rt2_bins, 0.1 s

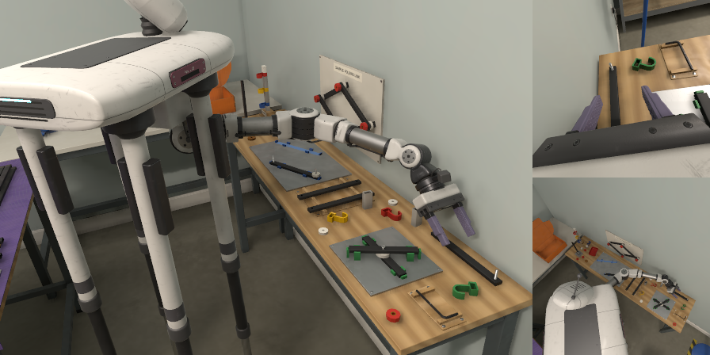R 181 -774 71, -52 -54 -66, -73 69 2, 69. Base. Camera -767 -731 723, 80 38 -47, 39 -92 -9

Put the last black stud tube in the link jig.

0 127 127 126 128 128 128 94 128 128 128
